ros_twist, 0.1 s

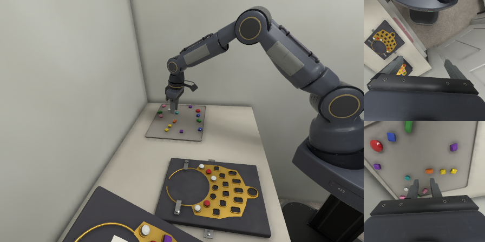R 285 -737 68, 7 -13 -99, 87 49 0, 29. L 376 30 467, 0 0 -100, 0 100 0, 110. Base. Camera 722 -117 518, -50 -65 -57, -77 64 -5

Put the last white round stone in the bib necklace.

right_twist: {linear: {x: -0.083, y: -0.212, z: -0.029}, angular: {x: -0.15, y: -0.02, z: 0.11}}
right_gripper: {position: 0.029}
left_twist: {linear: {x: 0.000, y: 0.000, z: 0.000}, angular: {x: 0.00, y: 0.00, z: 0.00}}
left_gripper: {position: 0.110}
cmd_vel: {linear: {x: 0.000, y: 0.000}, angular: {z: 0.00}}
